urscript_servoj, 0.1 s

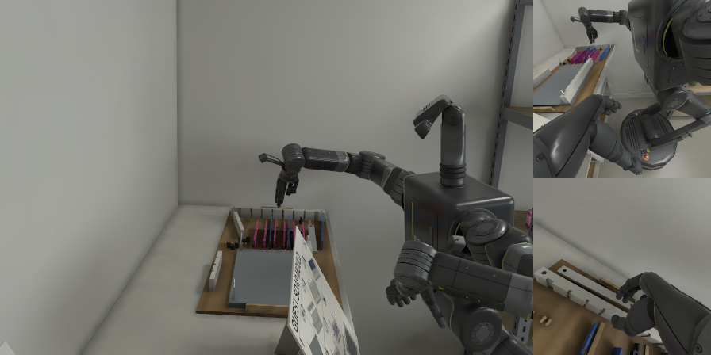R joints 121 92 -105 107 54 -106 111, 367 -607 72, 13 -2 -99, -21 -98 0, 29, tips 15 25 125, 24 69 125, 6 69 125, -10 40 66, -21 39 59. L joints 66 92 -52 130 140 -83 -34, 209 258 96, -49 -8 -87, -15 99 0, 96, tips 15 12 123, 21 -106 124, 4 -106 125, -13 -107 122, -28 -104 102. Torso joints 210. Base. Camera 740 1249 659, -17 -95 -25, -99 16 4
servoj([2.1042, 1.6117, -1.8359, 1.8591, 0.9411, -1.8520, 1.9327]) # right
rq_move(177) # right
set_thumb([0.015, 0.025, 0.125]) # right
set_index([0.024, 0.069, 0.125]) # right
set_middle([0.006, 0.069, 0.125]) # right
set_ring([-0.010, 0.040, 0.066]) # right
set_little([-0.021, 0.039, 0.059]) # right
servoj([1.1529, 1.6103, -0.9111, 2.2733, 2.4481, -1.4529, -0.5863]) # left
rq_move(0) # left
set_thumb([0.015, 0.012, 0.123]) # left
set_index([0.021, -0.106, 0.124]) # left
set_middle([0.004, -0.106, 0.125]) # left
set_ring([-0.013, -0.107, 0.122]) # left
set_little([-0.028, -0.104, 0.102]) # left
set_torso([0.210])
set_base([0.000, 0.000, 0.0000])

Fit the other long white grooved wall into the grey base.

servoj([2.1024, 1.6050, -1.8360, 1.8581, 0.9440, -1.8530, 1.9383]) # right
set_little([-0.022, 0.039, 0.059]) # right
set_base([0.000, 0.000, 0.0001])
